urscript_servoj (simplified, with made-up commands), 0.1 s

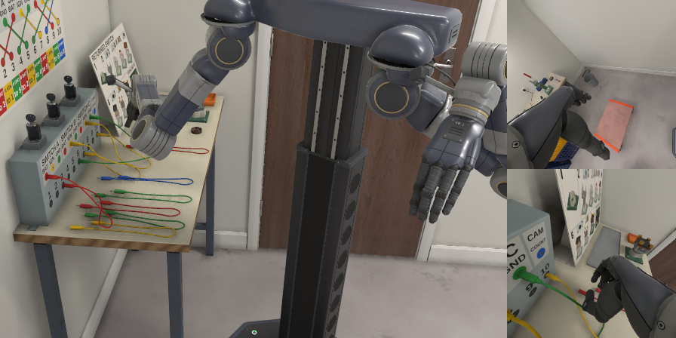R joints 48 38 81 85 -33 -49 25, -28 -697 99, 18 -30 -94, -85 -53 1, 6, tips 18 32 106, 18 63 108, 6 43 74, -10 41 66, -22 39 60. L joints -75 -66 145 130 94 -111 14, 265 367 406, 0 0 -100, -100 0 0, 96, tips 15 12 123, 21 -106 124, 4 -106 125, -13 -107 122, -28 -104 102. Torso joints 702. Base. Camera 1074 550 885, -72 -48 -50, -58 81 5
right: servoj([0.8431, 0.6663, 1.4153, 1.4776, -0.5800, -0.8628, 0.4434])
right: rq_move(238)
right: set_thumb([0.018, 0.032, 0.106])
right: set_index([0.018, 0.063, 0.108])
right: set_middle([0.006, 0.043, 0.074])
right: set_ring([-0.010, 0.041, 0.066])
right: set_little([-0.022, 0.039, 0.060])
left: servoj([-1.3155, -1.1584, 2.5334, 2.2709, 1.6435, -1.9396, 0.2363])
left: rq_move(0)
left: set_thumb([0.015, 0.012, 0.123])
left: set_index([0.021, -0.106, 0.124])
left: set_middle([0.004, -0.106, 0.125])
left: set_ring([-0.013, -0.107, 0.122])
left: set_little([-0.028, -0.104, 0.102])
set_torso([0.702])
set_base([0.000, 0.000, 0.0000])

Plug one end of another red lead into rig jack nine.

right: servoj([0.9565, 0.5854, 1.3759, 1.4032, -0.4257, -0.8328, 0.2808])
right: rq_move(239)
right: set_little([-0.021, 0.039, 0.060])
set_base([0.000, 0.000, 0.0002])
